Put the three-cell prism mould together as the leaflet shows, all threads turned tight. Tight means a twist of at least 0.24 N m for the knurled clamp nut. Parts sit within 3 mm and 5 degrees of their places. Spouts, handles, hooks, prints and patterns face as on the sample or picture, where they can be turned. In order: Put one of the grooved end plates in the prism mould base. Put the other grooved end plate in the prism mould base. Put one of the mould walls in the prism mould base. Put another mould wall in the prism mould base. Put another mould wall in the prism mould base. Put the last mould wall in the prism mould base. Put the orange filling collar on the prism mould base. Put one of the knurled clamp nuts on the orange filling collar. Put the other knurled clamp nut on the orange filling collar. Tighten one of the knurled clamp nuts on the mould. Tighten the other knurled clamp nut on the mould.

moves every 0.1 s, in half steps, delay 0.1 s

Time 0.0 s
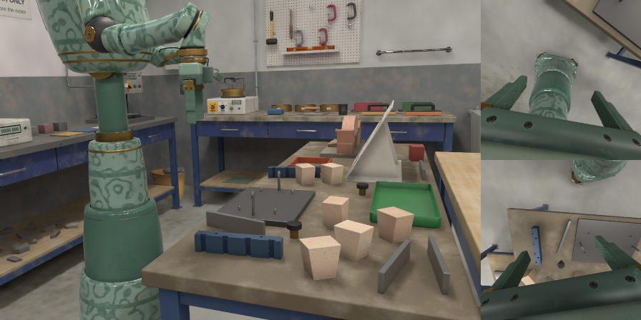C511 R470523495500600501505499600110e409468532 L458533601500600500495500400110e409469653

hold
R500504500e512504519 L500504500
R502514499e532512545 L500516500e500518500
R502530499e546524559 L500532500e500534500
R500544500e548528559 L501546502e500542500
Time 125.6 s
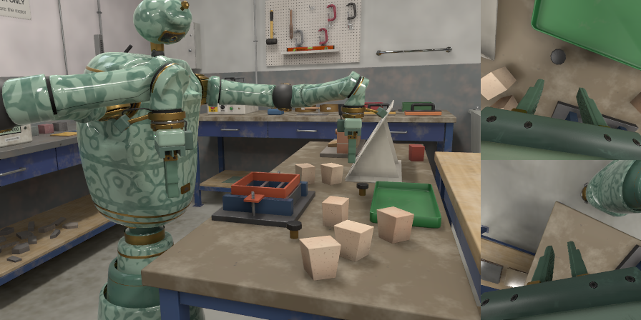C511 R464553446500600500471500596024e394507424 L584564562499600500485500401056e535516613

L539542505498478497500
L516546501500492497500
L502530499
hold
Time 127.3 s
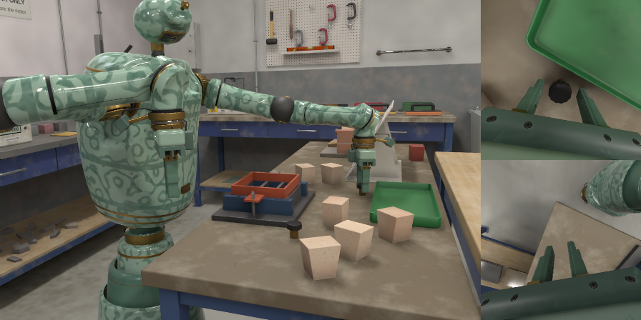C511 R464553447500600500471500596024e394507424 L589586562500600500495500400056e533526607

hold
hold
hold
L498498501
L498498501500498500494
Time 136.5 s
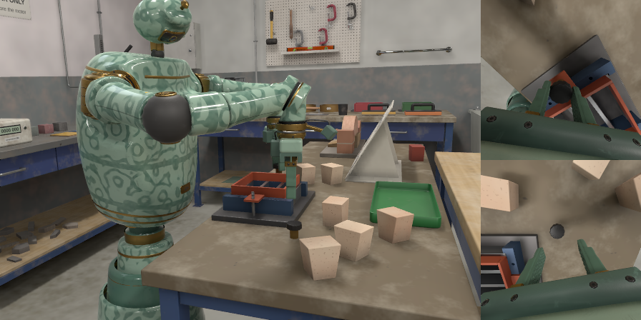C511 R526565479500600500492500400056e465515438 L525569568501600500534500406034e531515639

R501530502500496500500
hold
hold
hold
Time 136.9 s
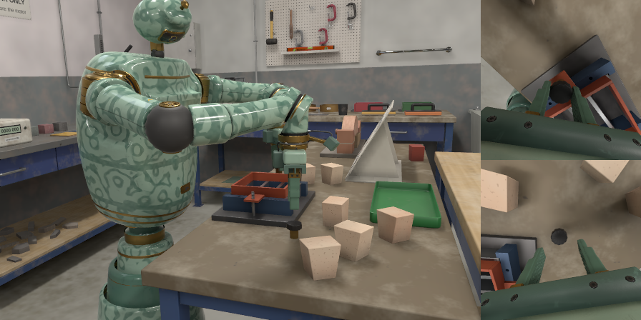C511 R526570479499600500495500400056e466520440 L525569568501600500534500406034e531515639

R501520502
R502542503500500497500
R502552503
R502548503
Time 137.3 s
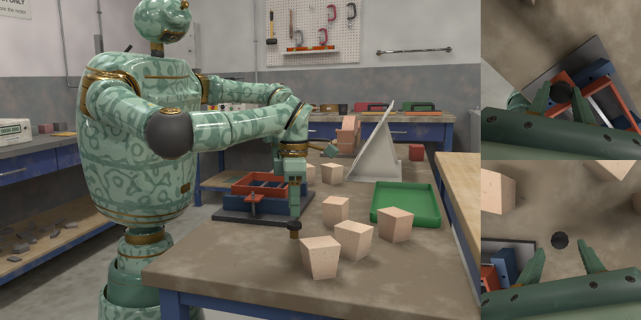C511 R527576479501600500495500400056e465522440 L525569568501600500534500406034e531515639

R501542502
R500538500
R500524500
hold
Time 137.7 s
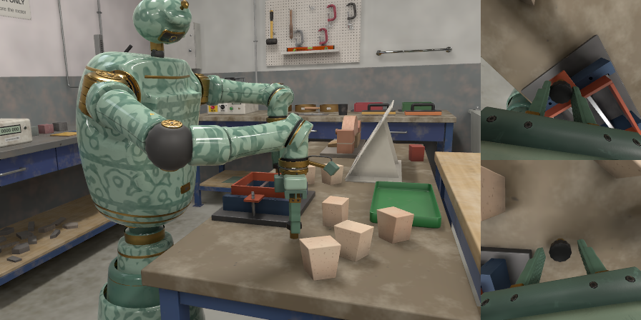C511 R527585480500600500495500400056e465528441 L525569568501600500534500406034e531515639

hold
R498498501500500500474
hold
hold
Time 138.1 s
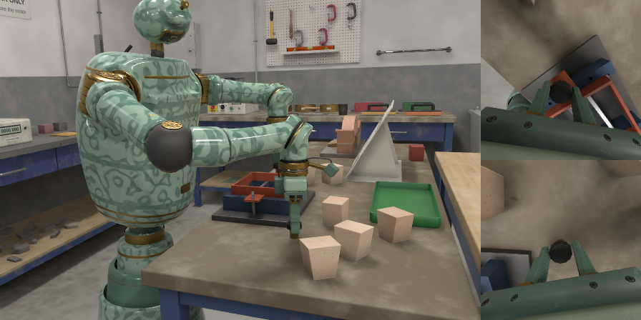C511 R527585480501600500495500400035e465529442 L525569568501600500534500406034e531515639

hold
hold
R500500500500500500494
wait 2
R500470500
R500438500
R500410500
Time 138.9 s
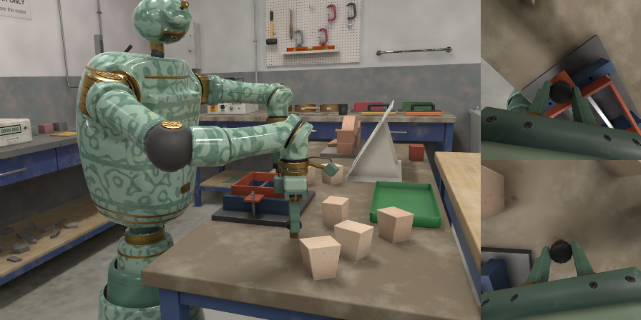C511 R527583480501600500495500400035e465528441 L525569568501600500534500406034e531515639

R497398502501498502500
R490400513501482502500
R481416527500464500500
R472450539500448500500
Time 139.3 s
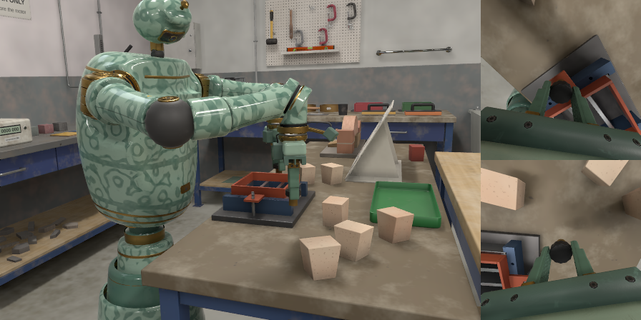C511 R526563481501600501501501400035e466516439 L525569568501600500534500406034e531515639

R465482547500438503500
R464498548500434503500
R462500549501434502500
R461500548501434502500
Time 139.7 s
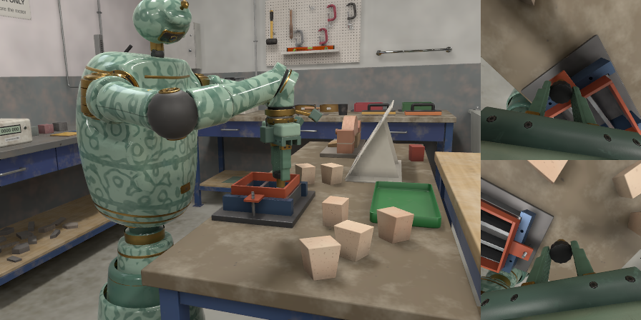C511 R519557490501600500542500409035e467514440 L525569568501600500534500406034e531515639

R461500548500434500500
R462500549500432500500
R464500548500434500500
R464502548500436503500
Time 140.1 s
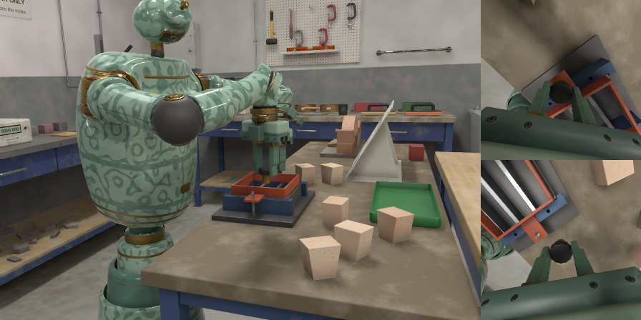C511 R511557500501600500581500441035e469517442 L525569568501600500534500406034e531515639

R466506544500440503500
R476524531500458500500
R488538517500478500500
R495528506
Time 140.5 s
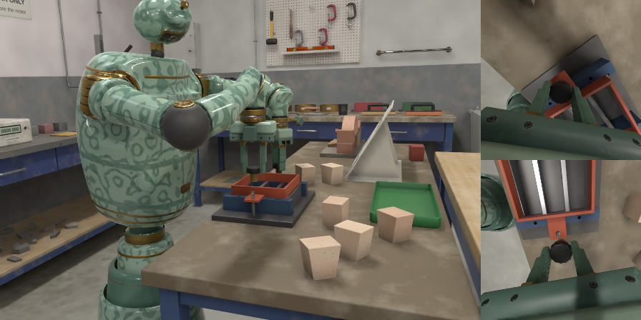C511 R504559509500600500598500479035e472521446 L525569568501600500534500406034e531515639

R498510501500498500500
hold
hold
hold
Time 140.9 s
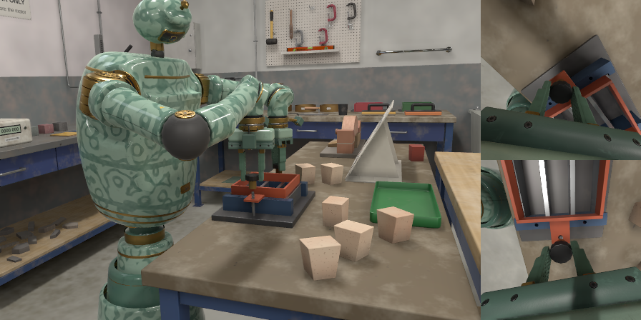C511 R504563509500600500598500483035e471524446 L525569568501600500534500406034e531515639

R500504500
R501508502502500499500
R501510502
R500510500
R500510500
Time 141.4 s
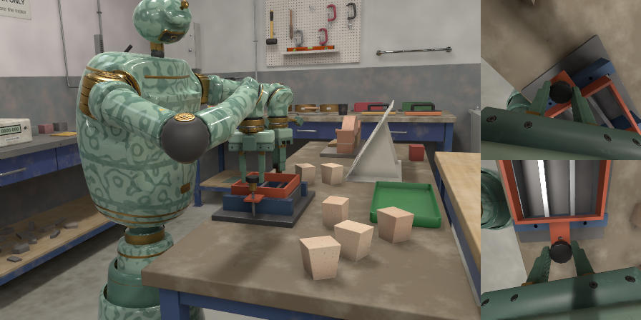C511 R504564510501600501598500483035e471526446 L525569568501600500534500406034e531515639

R500510500
R500510500
R500510500
R500510500
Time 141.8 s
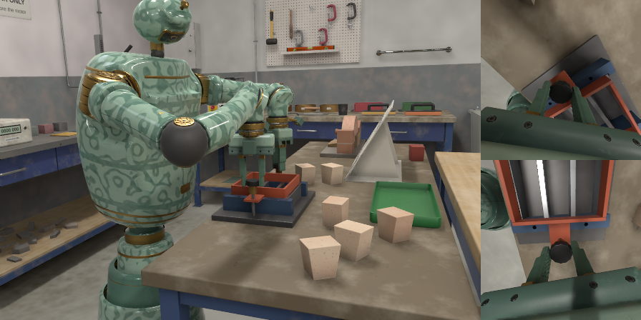C511 R504567510501600501598500482035e470529447 L525569568501600500534500406034e531515639

R500510500
R500510500
R500508500
R500500500500500500500 L500500500500500500500
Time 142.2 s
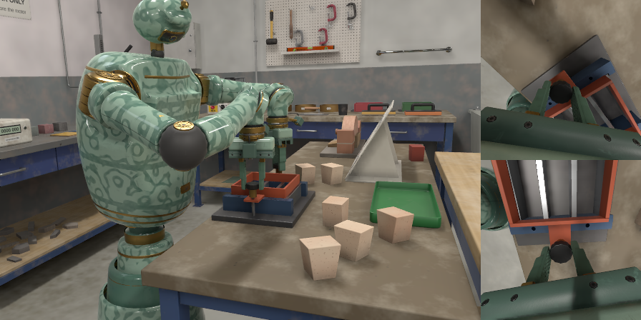C511 R504568510500600501598500482035e470530447 L525569568501600500534500406034e531515639

hold
hold
hold
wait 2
R500500500500506500500 L500500500500508500500
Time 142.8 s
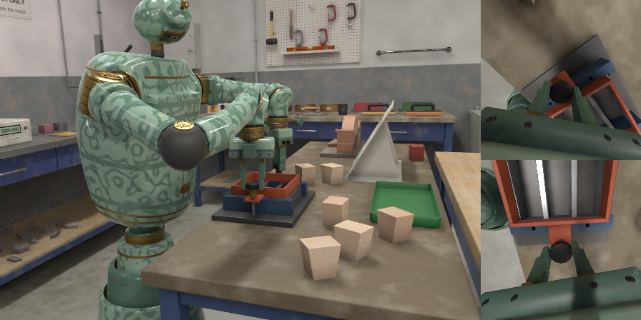C511 R504568510500600501598500483035e470530447 L525569568501600500534500406034e531515639

R500500500500544500500 L500500500500544500500
R502500499500586500500 L500500500500584500500
R502500499500604500500 L500500500500604500500
R502500499500608500500 L500500500502608499500e496530498
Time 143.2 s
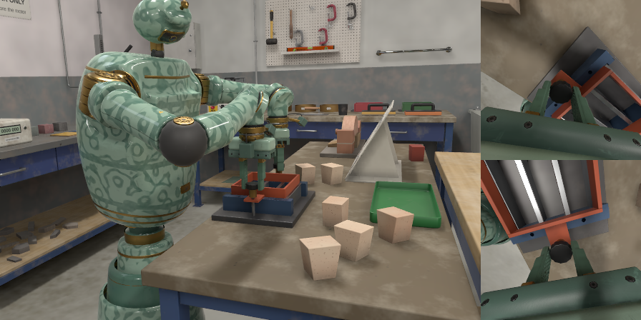C511 R504569510500600501588500452035e470526446 L525569568501600500503500400034e530517639

R502500499500610500500 L501500502502610499500
R502500499500610500500 L501500502503610500500
R502500499500610500500e503472498 L501500502503608500500e496526495
R502500499500610500500 L501500502503608498500
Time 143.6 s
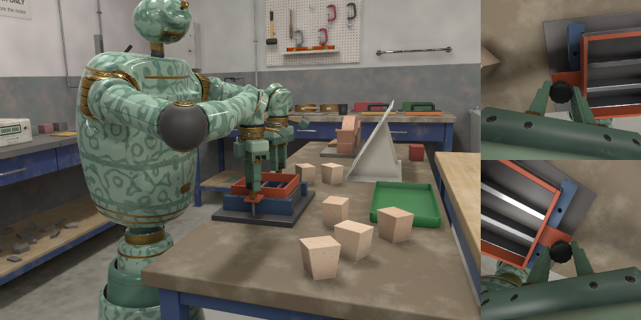C511 R504569510501600501527501404035e471519444 L525569568500600499430500429034e529522639

R502500499500610500500 L501500502503610498500
R502500499500608500500 L501500502502610499500e492530493
R502500499500608500500 L501500502502610499500
R502500499500610500500 L503500500500608497500
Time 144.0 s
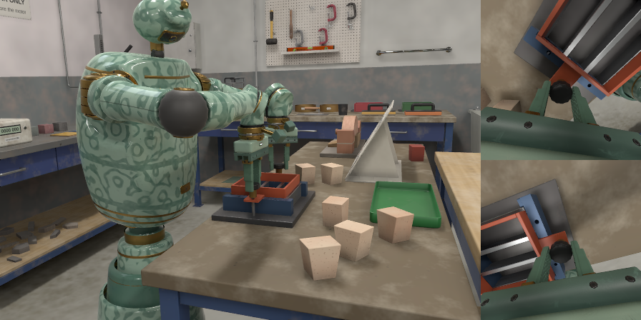C511 R504569509501600501449501414035e471512444 L525569568499600500400499501034e528528638

R502498499501610502500 L503500500500608497500e491532492
R502498499501610502500 L503500500500608497500
R502498499500610500500 L503500500500610497500
R503498500498608501500 L503500500500610497500e496514495
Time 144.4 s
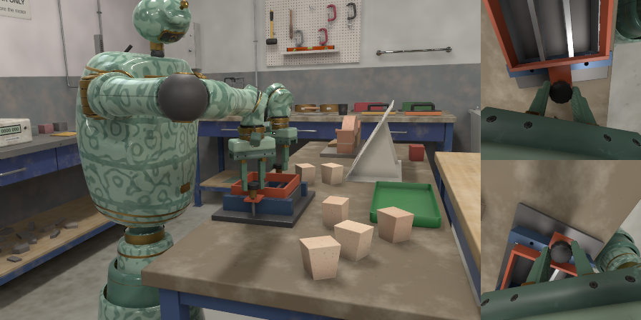C511 R504569509500600502403501478035e472506444 L525570568500600501431499573034e526535637

R503498500498608501500 L503500500500608500500e500502500
R503498500500610500500 L502500499500608500500e501496502
R503498500500610500500 L502500499502608499500e501496502
R503498500501610502500 L502500499502610499500e501498502
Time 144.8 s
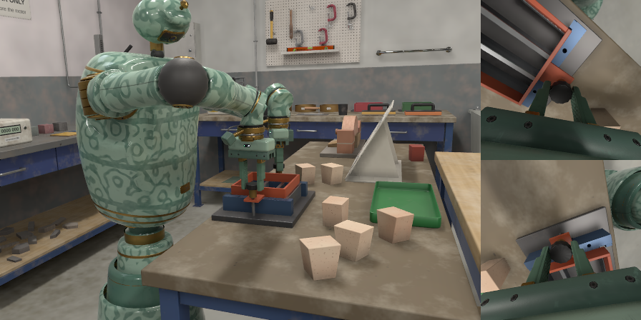C511 R504569509501600501416500554035e472499445 L525570568500600500505500600034e526536636

R503498500501610502500 L502500499502610499500
R503498500501608502500e502474509 L502500499502608499500e500502500
R503498500501608502500 L502500499502608499500e504494502
R503498500500610500500 L502500499502610499500e504494502
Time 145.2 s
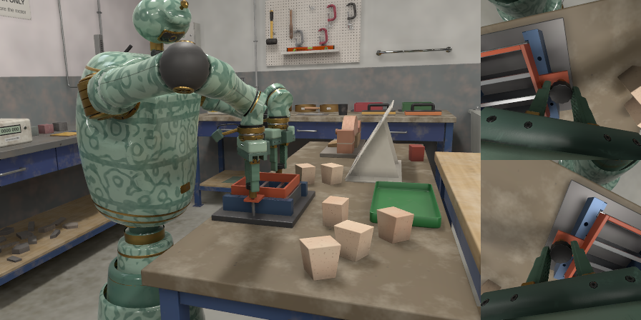C511 R503569510500600501491499600035e473491447 L525570568500600500582500558034e526536636

R504498499500610500500 L502500499502610499500e502498499
R504498499502602499510 L502500499502602499510e500498500
R504498499502564499500 L502500499500564497500
R502498499500524500500 L499500498500524500500
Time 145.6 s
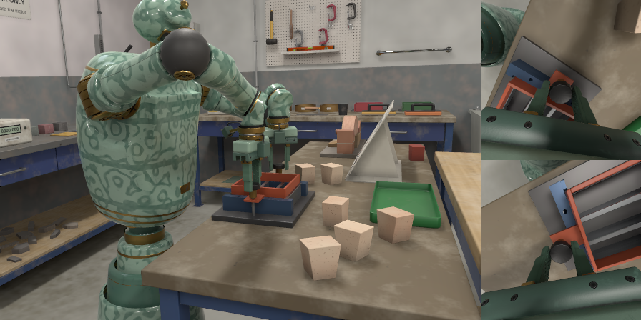C511 R504569510500600501557499582044e473486449 L526570568500600500600500492044e526536636

L497498500500504500500
hold
hold
R498500501
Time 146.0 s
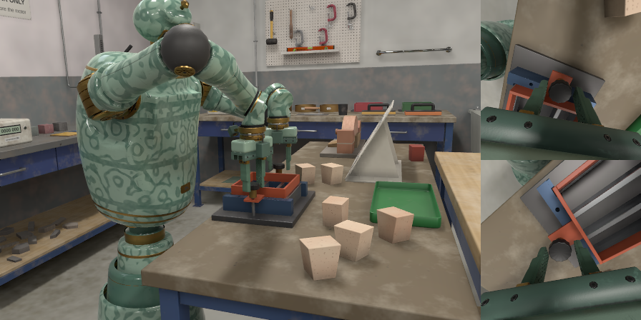C511 R504569509500600501565499576045e473485449 L526570567501600500598499481044e526536636

L498500501
hold
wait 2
R500498500500456500500 L500500500500456500500
R500498500500412500500 L500500500500412500500
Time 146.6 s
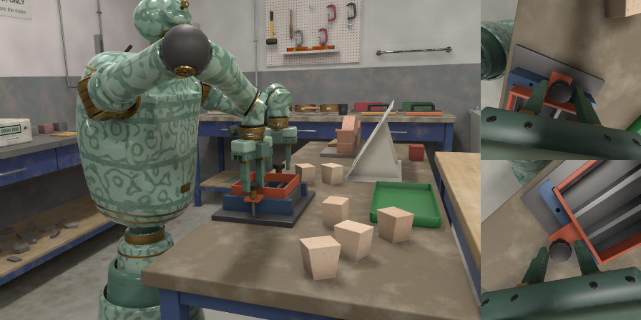C511 R504569510500600501562499578045e473485450 L525570568501600500599499485044e526536636

R498500501500394500500 L500498500499394498500
R498500501500392500500 L498498501497392500500
R498500501500390500500 L498498501497392500500e506476508
R499500498500392500500 L500498500498394501500
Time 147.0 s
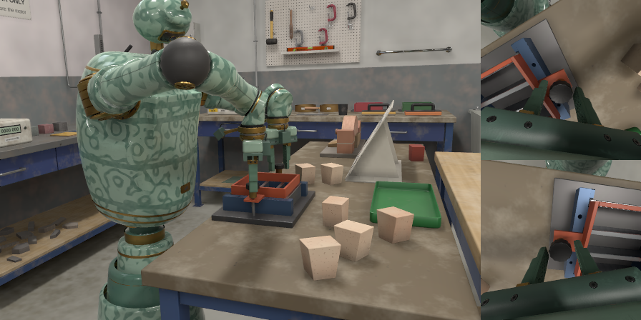C511 R504569510500600501489499599045e473491447 L525570568501600500581499559044e528529638

R499500498502392499500 L500500500498394501500
R498500501500392497500 L500500500500392500500
R498500501499392498500 L498498501500392500500
R500500500499392498500 L498498501500392500500
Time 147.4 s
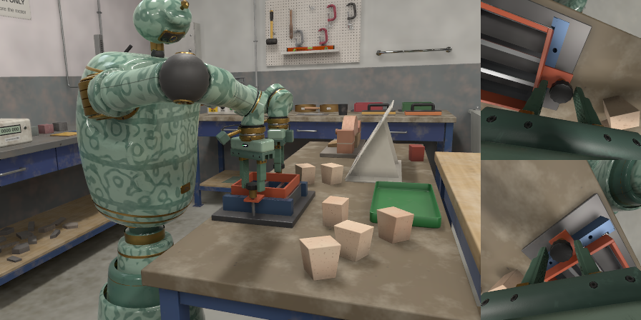C511 R504569510501600501421500561045e472498445 L526570568501600500515500599044e529524639

R500500500500392500500 L498498501498394501500e502480503
R498500501500392500500 L500498500497394500500
R498500501500392500500 L498500501499392498500
R499500498500394500500e498536497 L498500501500394500500
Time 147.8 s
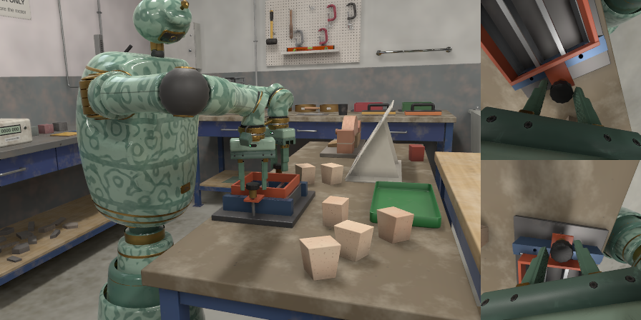C511 R504569510500600501401500486045e472504444 L526570568501600500440501580044e530518639

R499500498499392498500 L499498498498392501500
R500500500500392497500 L500498500498392501500
R498498501502392499500 L498498501500392500500
R498498501500392500500 L498500501500394500500
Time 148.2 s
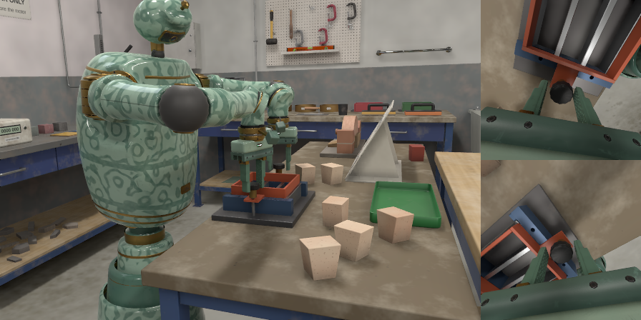C511 R504569509500600501441501420045e472511444 L526570568500600500401500513044e531513639

R500500500500392500500 L500500500497394500500
R500500500500392500500 L500498500497392500500e500484500
R498500501500392500500 L498498501500392500500
R498500501500392497500e495540506 L498500501500394500500
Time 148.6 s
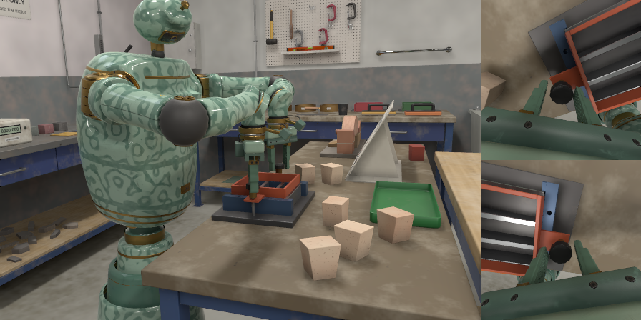C511 R504569509500600501516501401045e471517444 L526570568501600500422500438044e531508639

R498500501502392499500 L500498500497392500500
R498500501500394500500 L500498500497394500500
R500500500500392500500 L500498500498394501500
R500500500500398500500 L500500500500400500500
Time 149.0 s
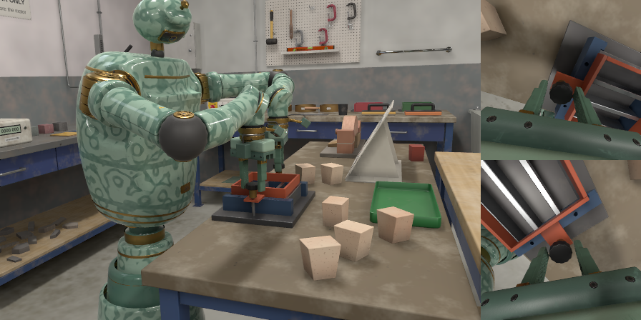C511 R504569510500600501582501443045e470525445 L526570568501600500489500401044e531503638

R500500500500438500500 L498500501500436500500
R498498501500476500500
R498498501
R498498501499500498486 L499498498500500500486
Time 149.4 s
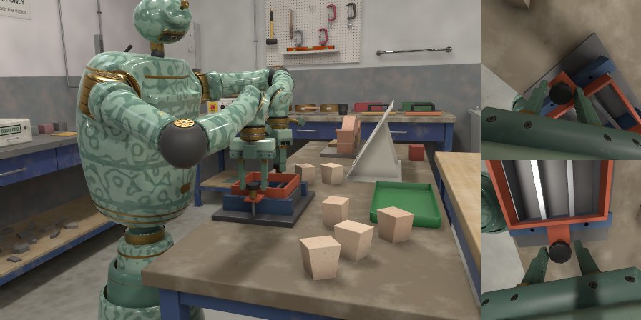C511 R504569510500600501598501478045e470528446 L526570568500600500527500404044e531500638

L499498498
hold
hold
R502498499500502500494 L498498501499502498494
hold
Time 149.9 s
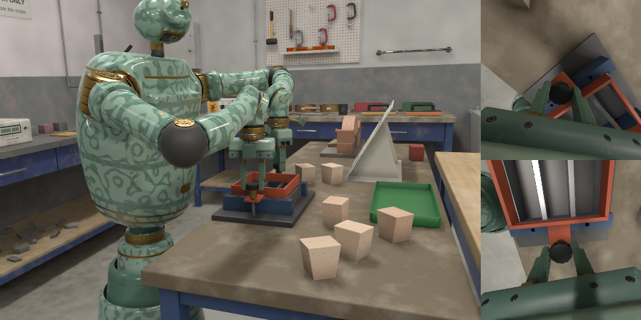C511 R504569510500600501598500478035e470528446 L526570568500600500527500404034e531500638

L498498501500500500500
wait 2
R502500499500544500500 L498498501500544500500
R502500499500588500500e501480492 L498498501500590500500
R500500497500608500500 L498498501500608500500
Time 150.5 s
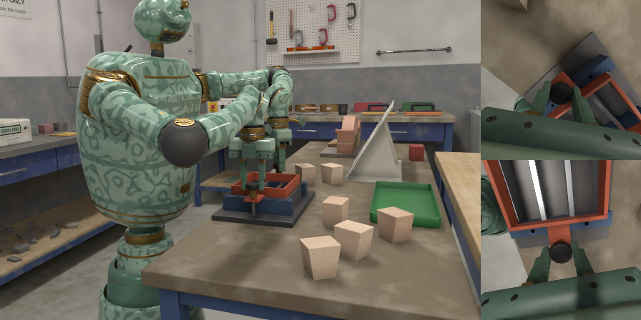C511 R504569510500600501594501467035e470527446 L526570568501600500516500401034e531500638

R500500497500610500500 L498498501501608502500
R500500497498612501500 L498498501503610500500e500530503
R499498498498612501500 L498498501503610500500
R499498498498610501500 L500498503503610500500
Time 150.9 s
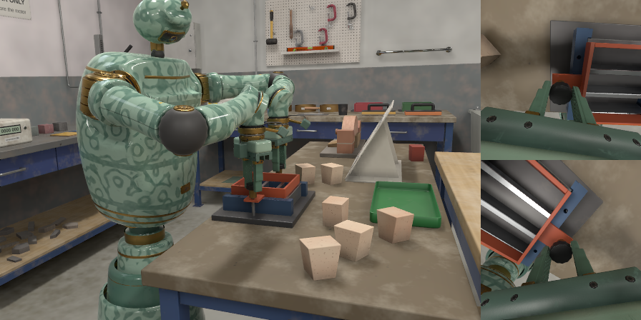C511 R504569510500600501542501409035e471521444 L526570567501600500441500419034e531506639

R500498500500610500500e503472498 L500498503502610499500
R500498500498608501500 L500498503502608499500
R500498500498608501500 L501498504503610498500
R500498500500608500500 L501498504503610498500
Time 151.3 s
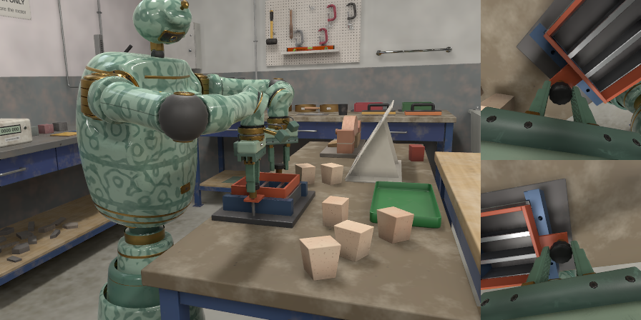C511 R504569509500600501464501407035e471514444 L525570567500600499401500486034e531511639

R500498500500608500500 L502498503503608498500
R500498500498610501500 L502498503502610499500
R501498502498608501500 L502498503502610499500
R501498502498608501500 L502498503500610497500e496528501
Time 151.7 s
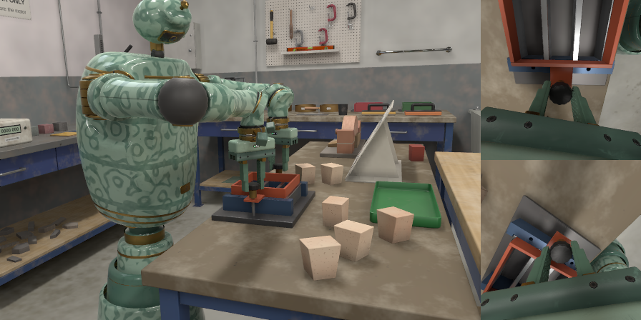C511 R504569509501600501408501461035e472507444 L525570567499600500421500561034e530516639

R501498502500608500500 L504498502500610497500
R501498502501608502500e502476506 L504498502502608499500
R503498500501608502500 L504498502502608499500
R504498502501608502500 L506498501500608497500
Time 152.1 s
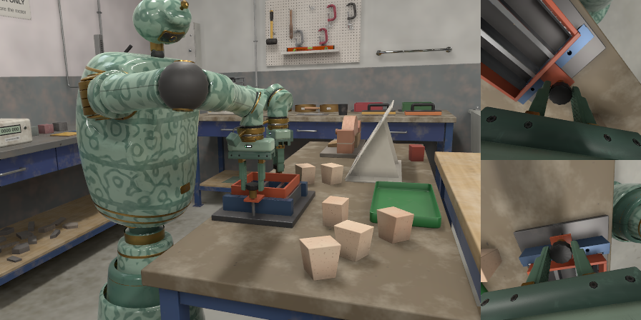C511 R504569509501600501408501539035e472501444 L525570568500600500490500599034e530521639

R504498502501608502500 L504498499502610499500e495532494
R504498502501608502500 L504498499502610499500
R506498501501608502500 L504498499500608497500
R506498501503610500500 L503498498500608497500
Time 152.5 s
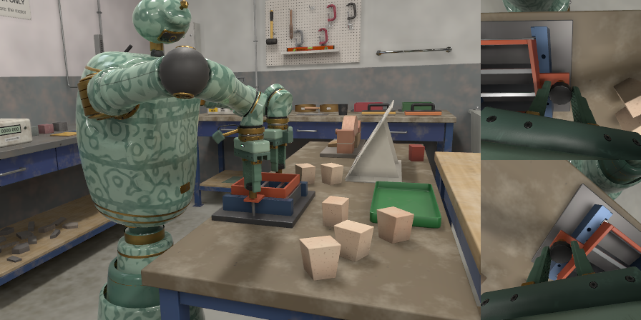C511 R503569509500600500463500593035e473494446 L525570568500600500564500577034e528528638

R506498501502610499500 L503498498500608497500
R504498499502608499500 L503498498502610499500e491532489
R506498498502600499510 L502498496500602497510
R506498498500564497500 L502498496499564498500
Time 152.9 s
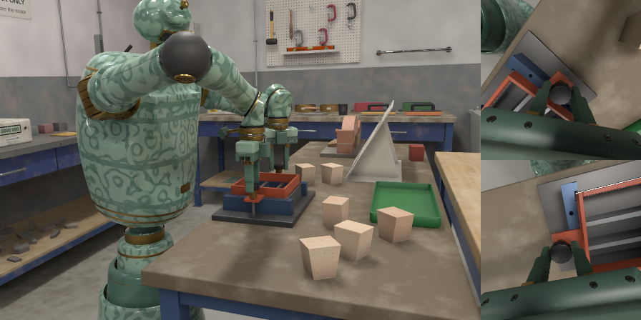C511 R503569510499600501541500591035e473487449 L525570568500600500600500508034e527533637

L499500498500526500500
hold
hold
R498498501500500500500
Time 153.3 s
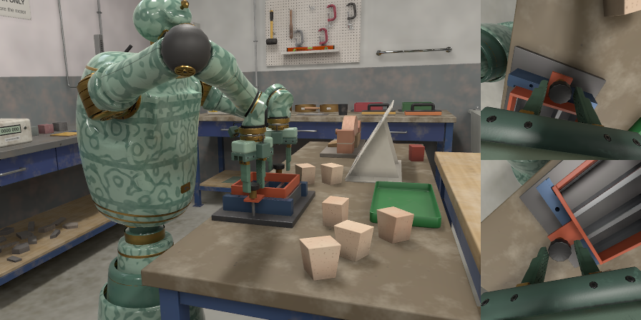C511 R504569509500600501565499576045e473485450 L526570568500600500598500479044e526536636

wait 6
L498498501
hold
hold
hold
R500500500500456500500 L500498500499456498500
